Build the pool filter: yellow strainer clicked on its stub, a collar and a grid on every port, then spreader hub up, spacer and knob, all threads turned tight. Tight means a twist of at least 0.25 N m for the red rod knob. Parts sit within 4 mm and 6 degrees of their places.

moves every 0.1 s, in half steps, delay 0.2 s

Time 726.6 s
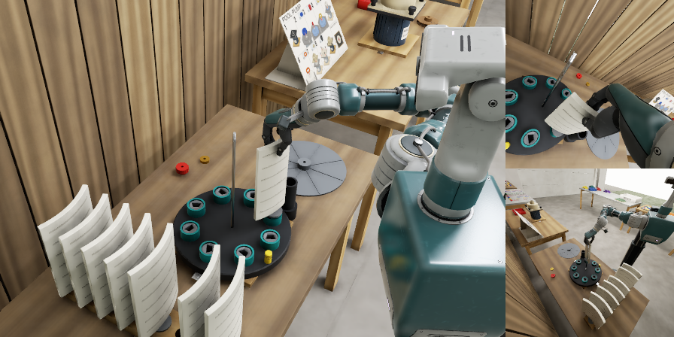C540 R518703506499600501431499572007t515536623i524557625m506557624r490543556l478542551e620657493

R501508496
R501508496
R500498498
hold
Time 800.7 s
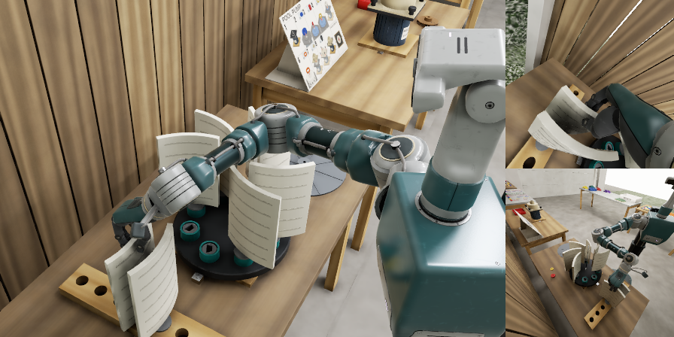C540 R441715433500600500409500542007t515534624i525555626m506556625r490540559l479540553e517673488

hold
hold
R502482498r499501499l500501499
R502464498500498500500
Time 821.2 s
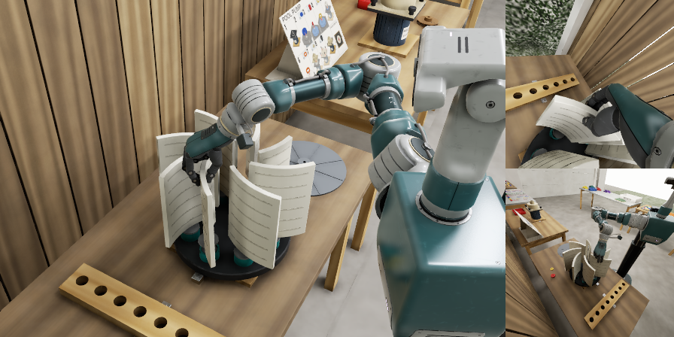C540 R476697469500600499400500496005t514537624i524557625m506557625r490543556l478542551e573652510

R503502495
R503502495
R503502495
R504506497
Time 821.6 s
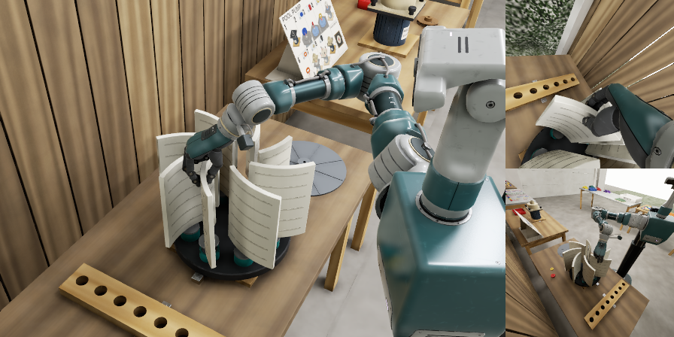C540 R476697469500600499400500496005t514537624i524557625m506557625r490543556l478542551e573652510

R502510498
R502510498
R504508497
R506508499500500502500
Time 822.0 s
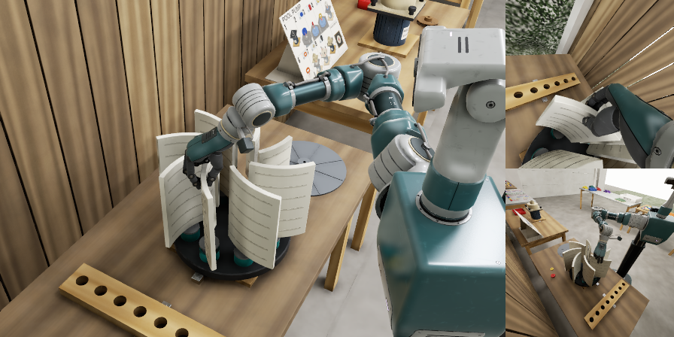C540 R476699469500600499400500496005t514537624i524557625m506557625r490543556l478542551e573652510

R508510499
R508510499500500502500
R506508497
R506508497500500502500
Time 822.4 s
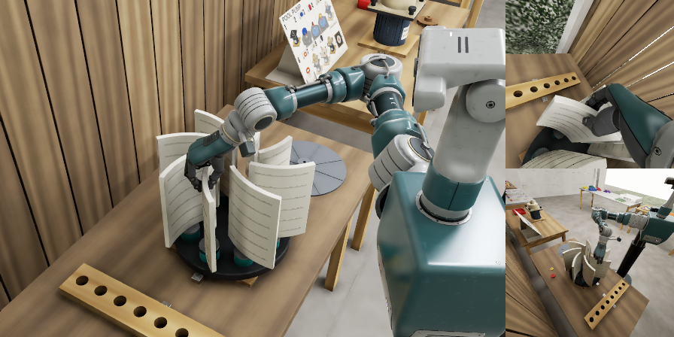C540 R477702469499600499400499496005t514537624i524557625m506557625r490543556l478542551e575653510

R506508497498500502500
R506508499
R506506499500500502500
R504506497
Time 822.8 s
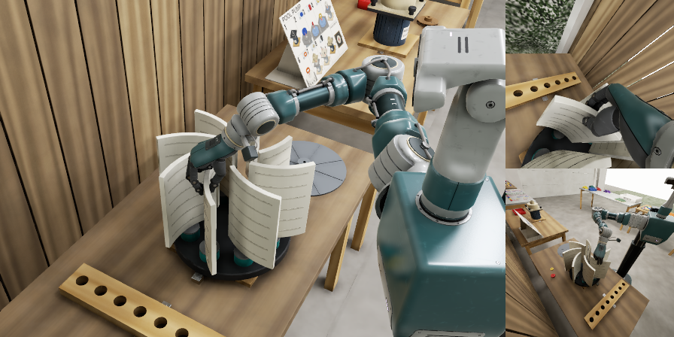C540 R477704469498600498400498496005t514537624i524557625m506557625r490543556l478542551e576653510

R504506497
R502498498
hold
hold
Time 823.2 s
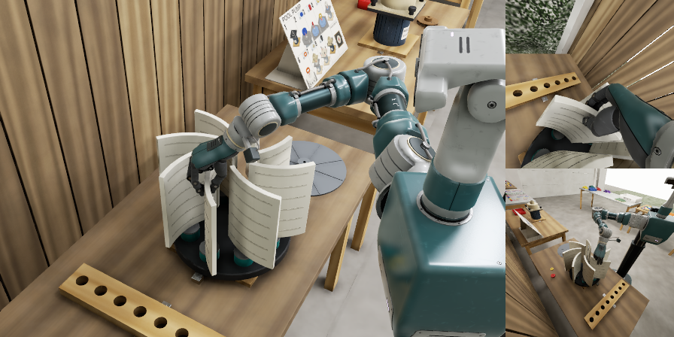C540 R478704469497600499400497496005t514537624i524557625m506557625r490543556l478542551e577654510

R502498498
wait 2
R502500498t504531486i497483493m500485492
Rt500503499i500498499m500498499
Rt500499500i499501500m499501500
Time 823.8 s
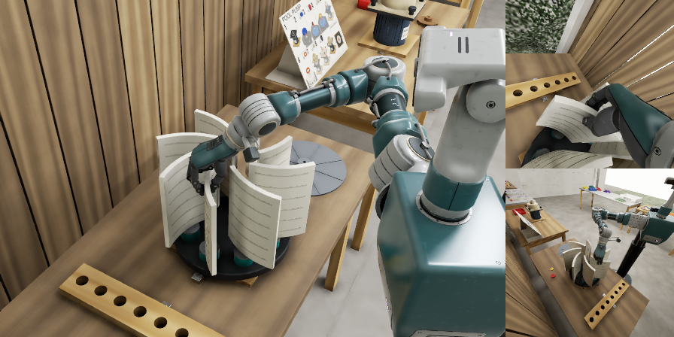C540 R478704469497600499400497496005t514537624i524557625m506557625r490543556l478542551e577654510

R502498498t500499500i499502500m498501500
R502486498t500499500i499502500m499501500
R504470497t500499500i500502500m500502500
R504452497t500492499i500508500m500508499r500499502l500499502
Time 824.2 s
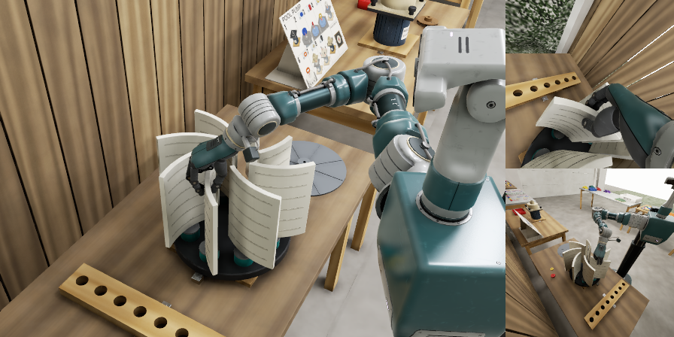C540 R478704469497600499400497496011t514534624i524559625m506560625r490543556l478542551e577654510

R504440497t501487500i500513500m500513500r500498506l500499503
R502426498t501487500i500514500m500513500r500499505l501497504
R502418498i500507500m500507500r500499503l501499505
R502420498r500500502
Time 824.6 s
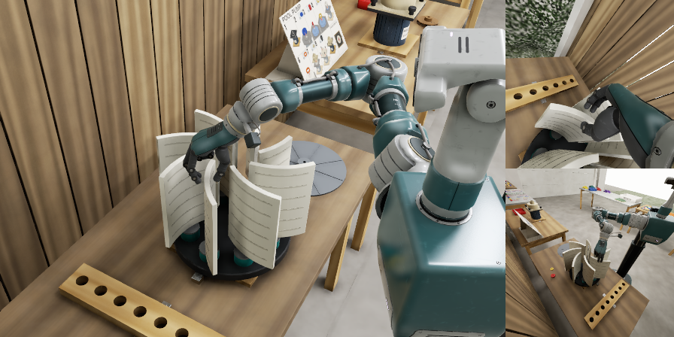C540 R478694469497600499400497496031t515524624i524570625m506570625r490541560l478540554e577654510

R502432498r500500502l500500503
R504448497r500500502
R504462497r500500502
R502478498r500500502l500500501
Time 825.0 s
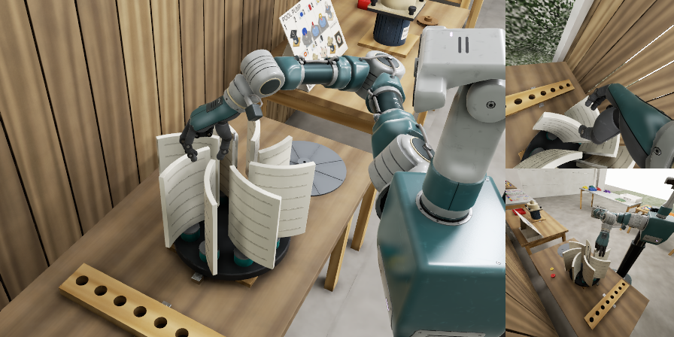C540 R478678469497600499400497496041t515519624i524574625m506575625r490541563l478539558e574652510

Rr500500502
hold
Rr500499501
Rl501500500
B499497500
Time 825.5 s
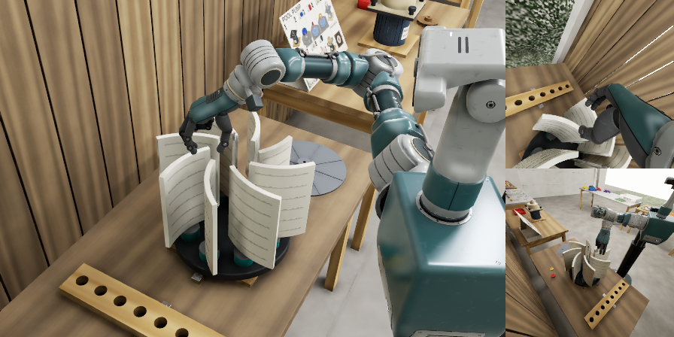C540 R478674469497600499400497496041t515519624i524574625m506575625r490541566l478539560e573650510

B498491500
B497485501
B496478501
B494473501
B493467500
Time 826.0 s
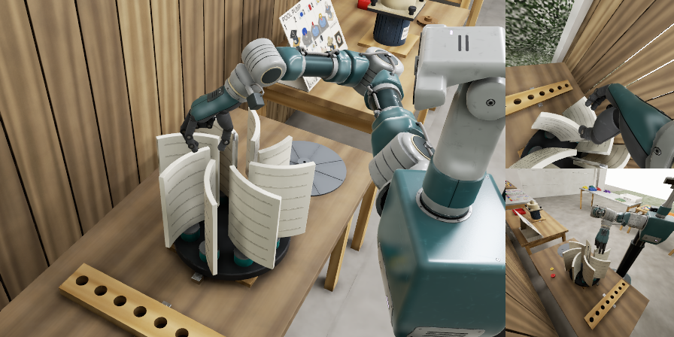C540 R478674472497600499400497496041t515519624i524574625m506575625r490540566l479539560e573651513

B492463501
B491459501
B491457501
B490454501
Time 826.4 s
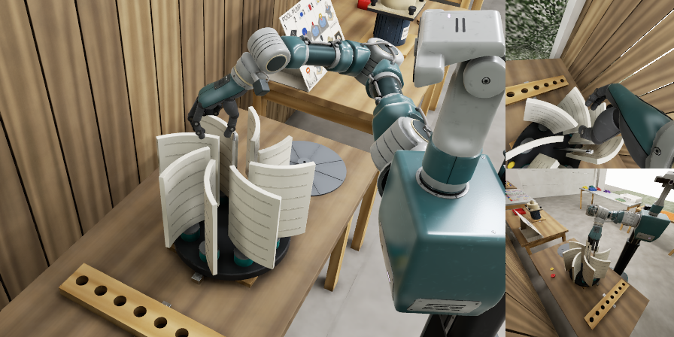C540 R482674485497600499400497496041t515519624i524574625m506575625r490540566l479539560e576651526

B490452502
B490451502
B490452501
B490452501
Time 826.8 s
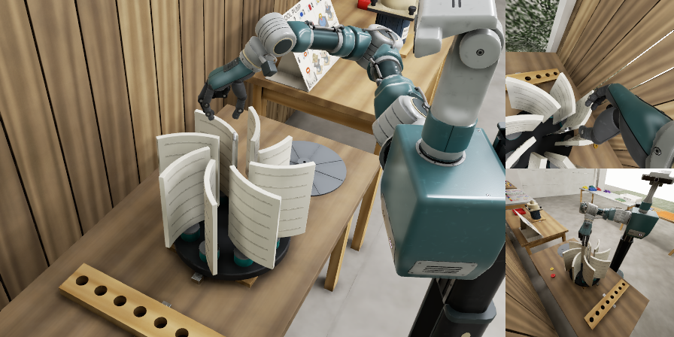C540 R486674504497600499400497495041t515519624i524574625m506575625r490540566l479539560e580651546

B490454501
B490456501
B491459501
B492463502
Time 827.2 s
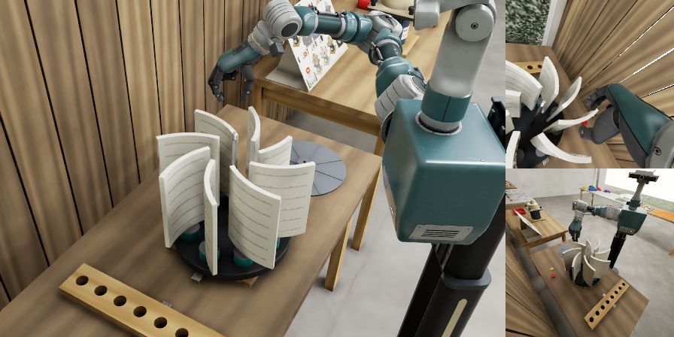C540 R490674524497600498400497495041t515519624i524574625m506575625r490540566l479539560e585650566

B494468501
B494473501
B495478500
B497484501
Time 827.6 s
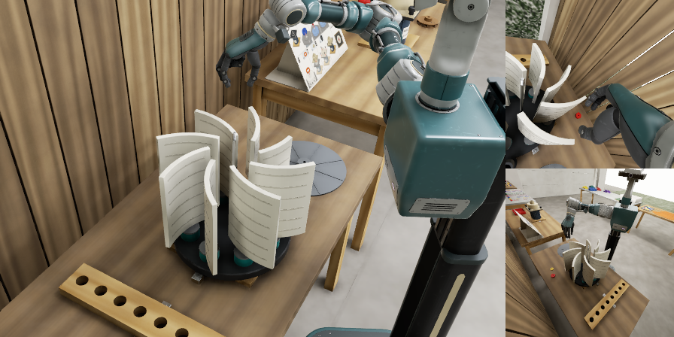C540 R494674540497600498400497495041t515519624i524574625m506575625r490540566l479539560e588650582

B498491500
hold
hold
hold
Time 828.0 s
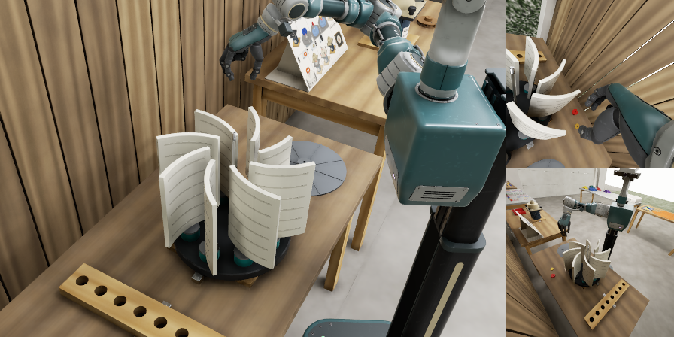C540 R495674547497600498400497495041t515519624i524574625m506575625r490540566l479539560e589650589

hold
hold
hold
hold
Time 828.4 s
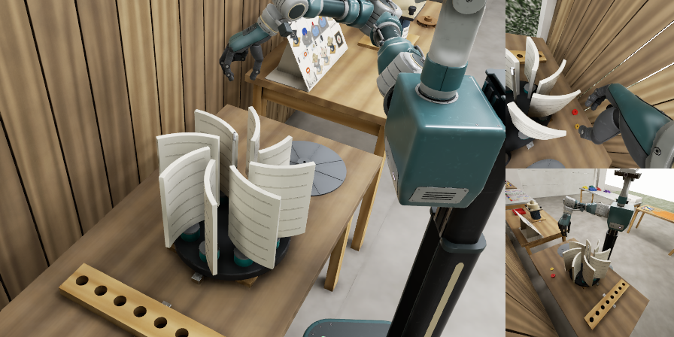C540 R495674546497600499400497495041t515519624i524574625m506575625r490540566l479539560e590650589

hold
R509500505500498500500t500496500i500504500m501504500
R517504513500496500500t500491500i500510500m501510500
R527520524500494500500t500490500i500511500m500510500
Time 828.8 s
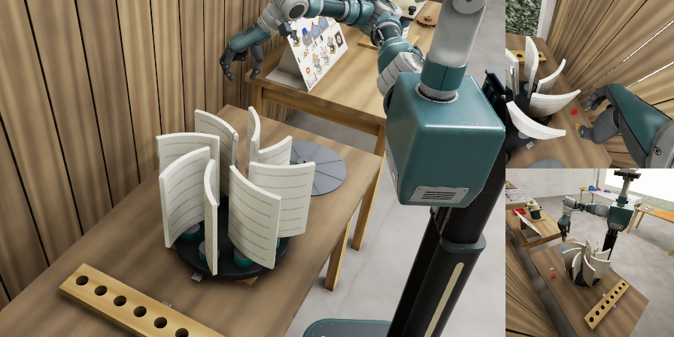C540 R496674547497600499400497494041t515519624i524575625m506575625r490540566l479539560e590650589

R534538531500492500500i500507500
R541560537502490500500
R547574538502488500500
R548584532502486500500e577540478
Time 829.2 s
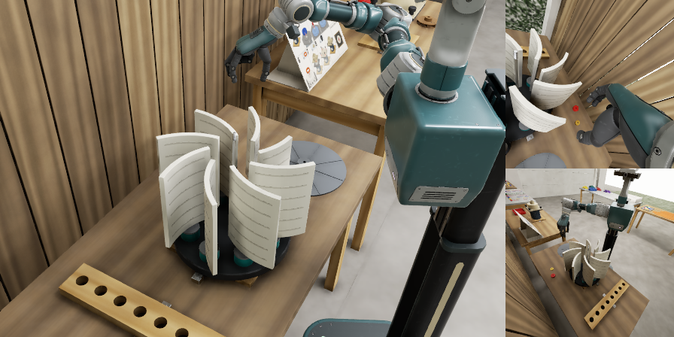C540 R501680553497600498401497490062t515509624i524586625m506585625r490540566l479539560e598655588

R549590524500486500500e573536475
R548592518500486500500e568526474
R548592516502486498500e561520475
R549590514502486500500e556520472
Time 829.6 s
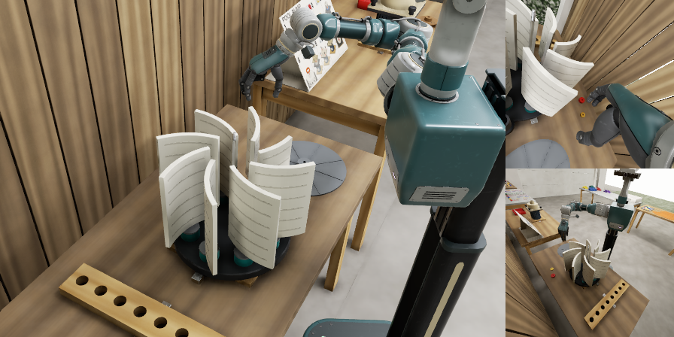C540 R511699560498600499402498480063t515508624i524586625m506585625r490540566l479539560e613662584

R551590515500486500500e554514472
R556584520500486500500e552512471
R559582526502486498500e548514471
R562578528502486500500e541514470
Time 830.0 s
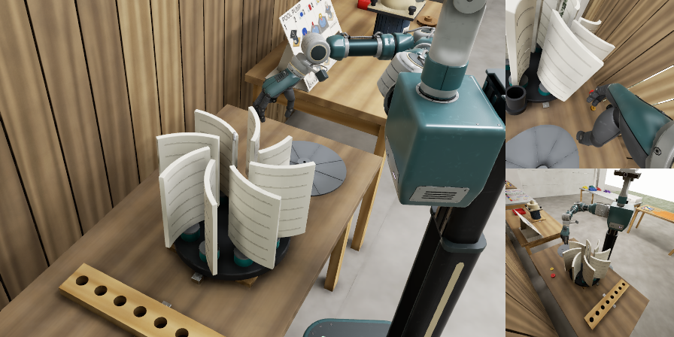C540 R522718563498600499405498470063t515508624i524586625m506585625r490540566l479539560e626666578

R562576530500486500500e539514471
R562576532500486500500e534518472
R561578532502486500500e526524473
R556582531502486498500e517528479
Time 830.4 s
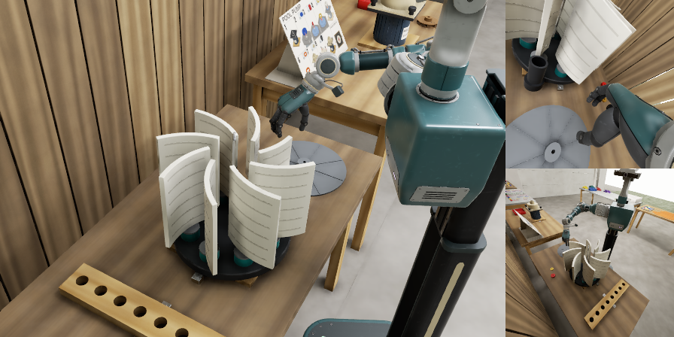C540 R536735570499600499408498460063t515508624i524586625m506585625r490540566l479539560e635669572

R550584528502486498500e507532482
R538580522502488500500
R527572514500492500500
R516560507
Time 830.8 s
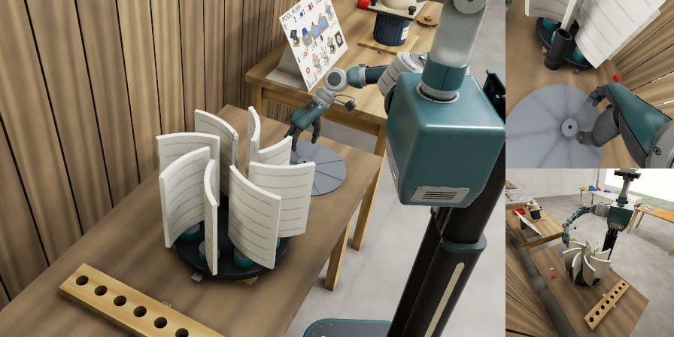C540 R547752577500600500413500451063t515508624i524586625m506585625r490540566l479539560e639675567

R507544503502498500500
R502530500502498500500
R500518498
R500508498
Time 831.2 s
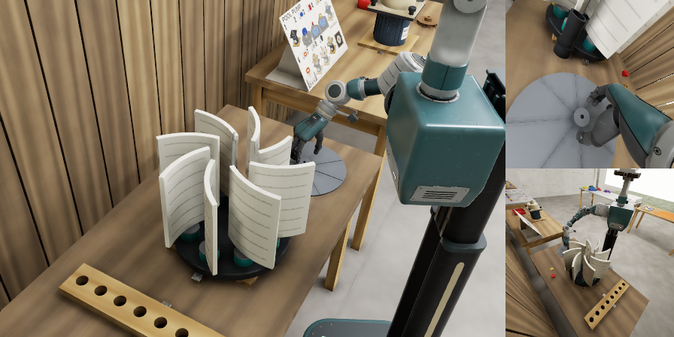C540 R551764578500600500414500449063t515508624i524586625m506585625r490540566l479539560e638680566

hold
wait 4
R496500499
hold
hold
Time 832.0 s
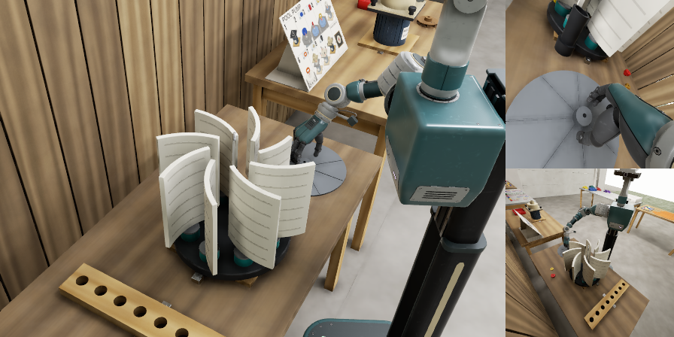C540 R551766578500600500414500449063t515508624i524586625m506585625r490540566l479539560e637681566

hold
R497502496t500504500i500497500m500497500
R493508497t500506500i500495500m500495500
R493512497t500506500i500495500
R495514495t500505500i500495500m500495500
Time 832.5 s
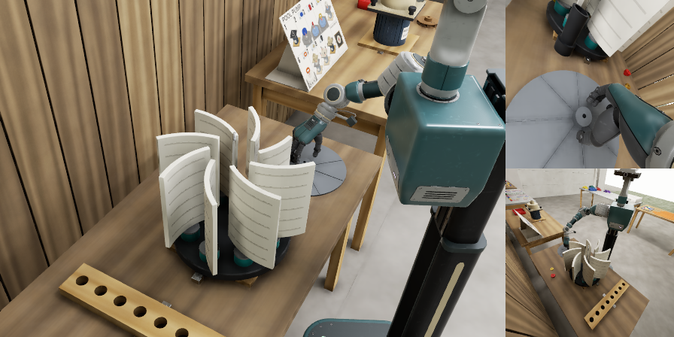C540 R550767578500600500414500449059t515510624i524584625m506584625r490540566l479539560e637681566

R497514494t500504500i500495500m500496500e495518495
R497514496t500504500i500495500m500495500e496526489
R500512498t500504500i500495500m500496500e498526486
R500508498t500504500i500495500m500496500e496524489
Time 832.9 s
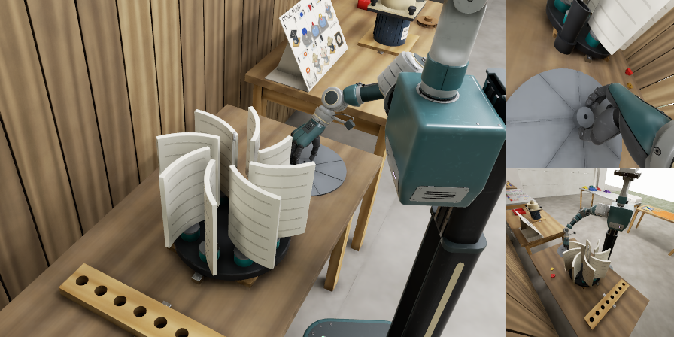C540 R549770578500600500414500449047t515516624i524577625m506578625r490540566l479539560e635684566

R500504498t500498500i500495500m500496500
Rt500498500i500496500m500496500
Ri500495500m500496500
Ri500501500m500496500
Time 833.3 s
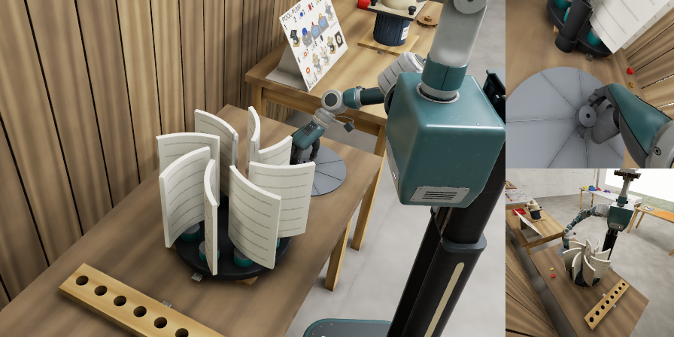C540 R549771578500600500414500449040t515517624i524572625m506572625r490540566l479539560e635688563

R500500498m500496500
Rm500496500
Rt500508499i500495499m500498499
Rt501517497i499490498m500495497r500500497l500500498
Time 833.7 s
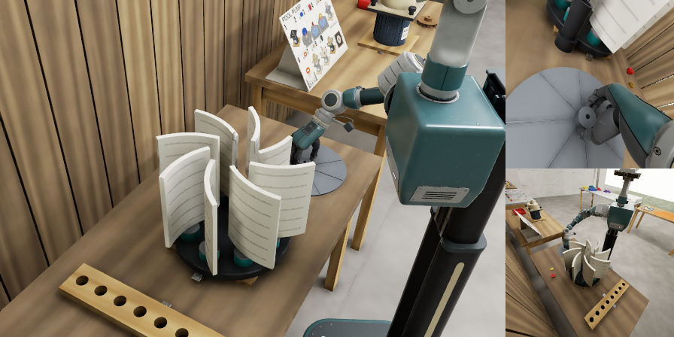C540 R549771578500600500414500449040t515516624i524572625m506568625r490540566l479539560e635688563

Rt501519497i499491498m500494497
Rt501519497i499492499m500492498r500500497l501500497
Rt502521496i499490498m500491497r500500497
Rt502525494i498487497m500489496r500500497l501501497
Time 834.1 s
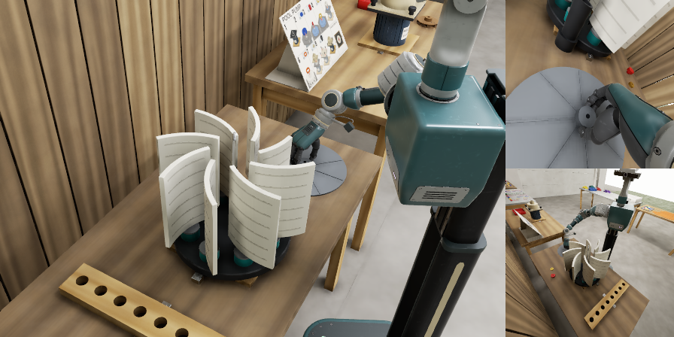C540 R549771578500600500414500449035t515519624i524569625m506568624r490540564l479539558e635688563

Rr500500497
Rt502526493i498485496m500486495r500500497l500500498
R500496498r500501497l500500498
R500482498
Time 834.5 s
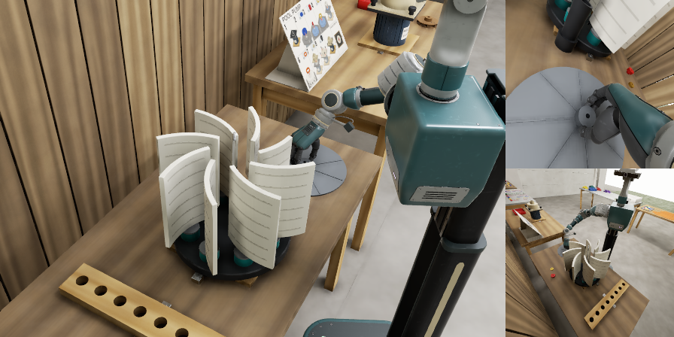C540 R549771578500600500414500449034t515519624i523569625m506568625r490540560l479540554e635688563

R500460498t503529492i498485496l500501498
R499432496500498500500t503532490i498483495m499485494r499501499
R499412494t504536488i498482494m499483493r499501499l500501499
R500396488500496500500t504537488i497481494m499482493l500501499e517440515
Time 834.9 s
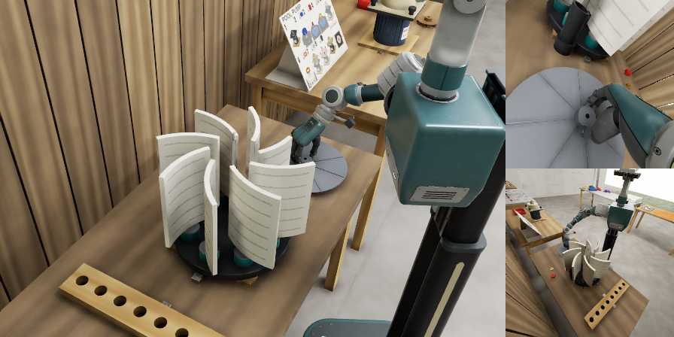C540 R549766578500600500414500449034t515519624i524568625m507567625r491541558l479540552e637686564

R500390480500492500500r500501499e517432515
R499390474500488498500e514440512
R497390470500488498500e513460504
R498390466500486500500
